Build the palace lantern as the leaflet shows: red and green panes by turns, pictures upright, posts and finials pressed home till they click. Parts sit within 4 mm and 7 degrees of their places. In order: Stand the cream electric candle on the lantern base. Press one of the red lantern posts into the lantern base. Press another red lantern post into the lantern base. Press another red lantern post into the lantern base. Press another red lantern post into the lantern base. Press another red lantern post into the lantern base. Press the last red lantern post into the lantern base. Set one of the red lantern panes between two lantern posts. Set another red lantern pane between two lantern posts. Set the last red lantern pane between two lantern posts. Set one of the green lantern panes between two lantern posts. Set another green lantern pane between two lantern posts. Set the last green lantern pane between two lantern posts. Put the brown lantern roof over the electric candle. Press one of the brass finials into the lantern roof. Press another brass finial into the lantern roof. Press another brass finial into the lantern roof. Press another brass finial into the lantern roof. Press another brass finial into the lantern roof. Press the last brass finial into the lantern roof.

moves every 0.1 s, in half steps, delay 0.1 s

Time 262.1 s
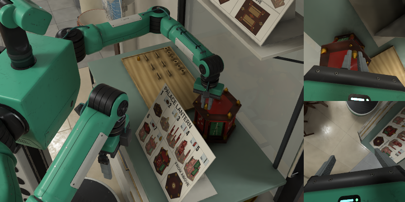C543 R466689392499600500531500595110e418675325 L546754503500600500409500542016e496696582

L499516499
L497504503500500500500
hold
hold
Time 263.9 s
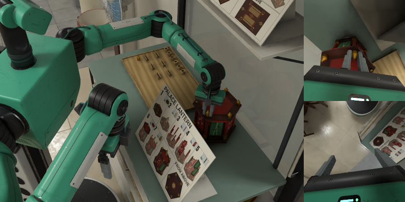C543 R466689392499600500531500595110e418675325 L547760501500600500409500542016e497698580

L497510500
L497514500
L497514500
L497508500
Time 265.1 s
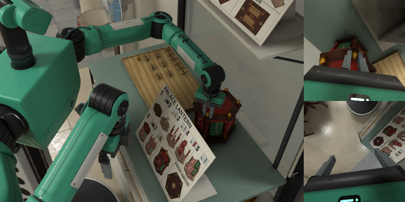C543 R466689392499600500531500595110e418675325 L547763501500600500409500542016e497700580

hold
L496500502500500500510
hold
L497498500
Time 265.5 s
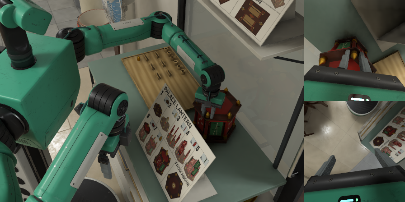C543 R466689392499600500531500595110e418675325 L547763501500600500409500542026e497700580

hold
L497488500
L497468500
L495446506
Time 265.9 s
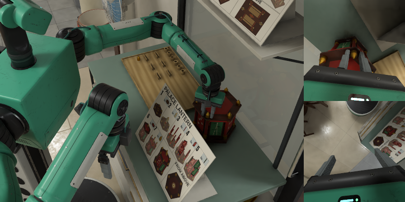C543 R466689392499600500531500595110e418675325 L547762501500600500409500542026e497700580

L489432520
L480436542
L464458571
L453480591e447486574
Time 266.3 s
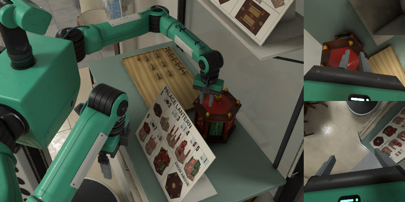C543 R466689392499600500531500595110e417675325 L544749507500600500409500542026e494695585

Re503504500 L450498601
L449512598e433498574
L448520597501500501500
L449516595
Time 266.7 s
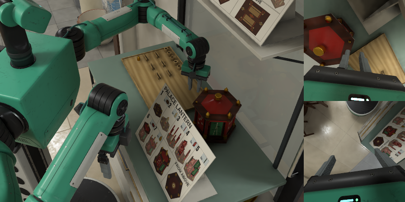C543 R466689392499600500531500595110e417675325 L533749529500600500409501542026e480694603

L448522594
L448522594
L447522592
L447524592500500500503e414500548
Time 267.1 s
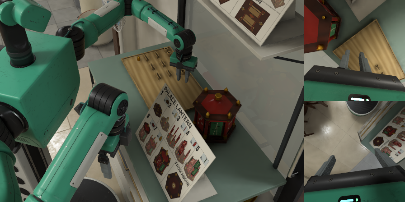C543 R466689392499600500531500595110e417674325 L522754550500600500409500542026e461693617

L447524592
L446524592
L446522592501500501500
L446524592
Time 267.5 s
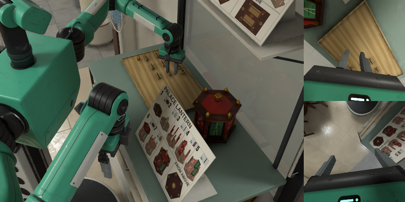C543 R466689393499600500531500595110e418675325 L510760571500600500409501542029e440691627

L445524594e414492518
L446522592
L448524591
L445524594
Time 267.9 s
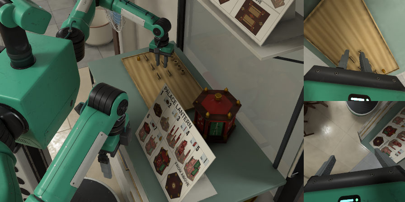C543 R466689393499600500531500595110e418675325 L499766592500600500409500542029e420688631

L445524594
L446522592
L448522591e440492496
L448522591e445498495
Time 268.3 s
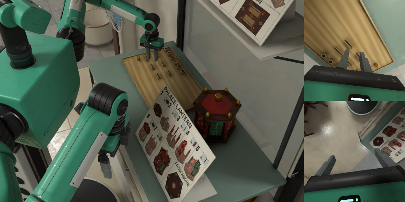C543 R466689392499600500531500595110e418675325 L487772612500600500409500542029e404683631

L448524594e453496494
L448526594e462494494
L448528594e467498494
L451530588e477504495
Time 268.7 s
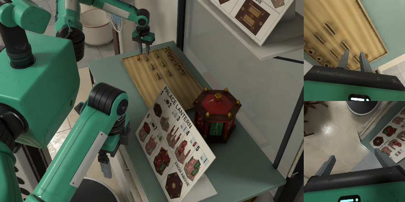C543 R466689393499600500531500595110e418675325 L476778633500600499409500542029e393683630

L456538579e487508499
L468544560
L483544533
L495534509
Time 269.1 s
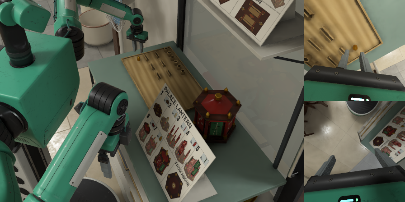C543 R466689393499600500531500595110e418675325 L468787649500600499409500542029e390684630

L497514500
L497502500
hold
hold
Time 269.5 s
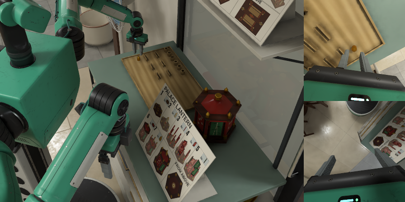C543 R466689392499600500531500595110e418675325 L468791649500600500409500542029e392685630

hold
hold
L498496496
L500496494
hold
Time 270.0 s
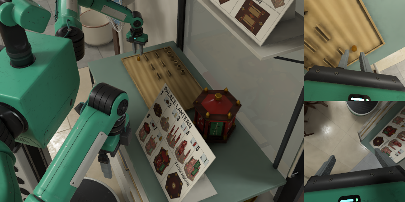C543 R466689393499600500531500595110e418675325 L468791649500600500409500542029e392685630

hold
L497498500
hold
L497508500
L497520500
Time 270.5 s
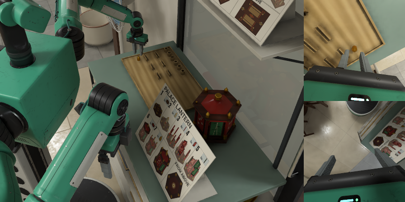C543 R466689393499600500531500595110e418675325 L468791649500600500409500542029e392685630

L497530500
L499536501
L497534500
L499524499
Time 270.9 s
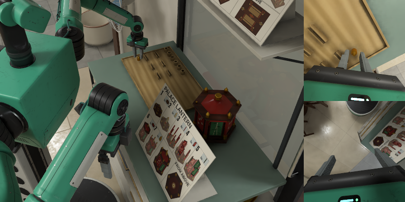C543 R466689393499600500531500595110e418675325 L468798649500600500409500542029e395687631

L499512499
hold
hold
L497496500500500500470
hold
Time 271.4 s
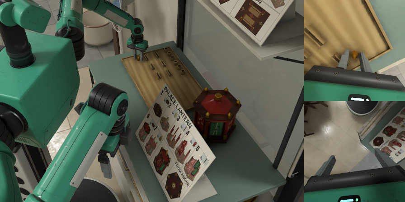C543 R466689392499600500531500595110e418675325 L468801649500600500409500542029e397688631

hold
L497498497
hold
hold
L499476499
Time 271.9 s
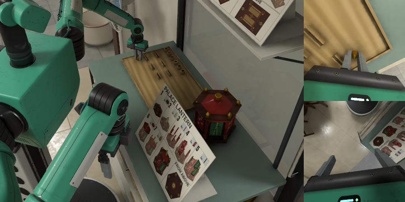C543 R466689393499600500531500595110e418675325 L468801649500600500409500542017e397688631

L503454491e479490496
L516442468e486490498
L533440444e496486499
L544446426e510490501
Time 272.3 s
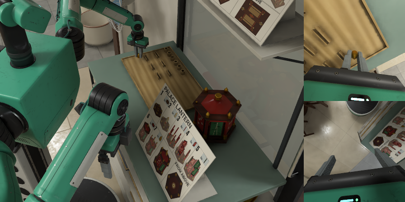C543 R466689393499600500531500595110e418675325 L470793646500600500409500542017e394686630

L550456418500500500500
L551460413
L548462411
L548462408
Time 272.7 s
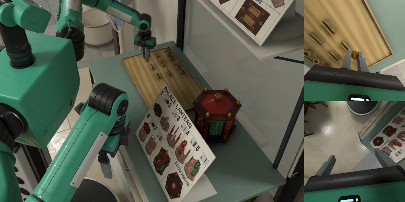C543 R466689392499600500531500595110e418675325 L481783629500600500409500542017e398684631

L548462408e543512504
L546462406
L545464408
L545466408
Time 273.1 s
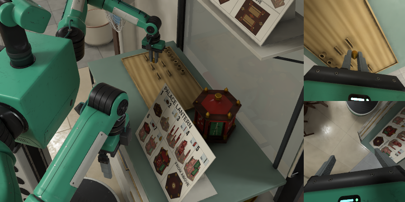C543 R466689392499600500531500595110e418675325 L492775609500600500409500542017e408686632

L545464408
L544464407
L545466405
L543468404
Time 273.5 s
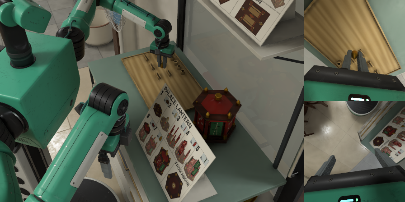C543 R466689392499600500531500595110e418675325 L502768589500600500409500542017e423688631

L543468404
L545470405
L545472405
L543474404
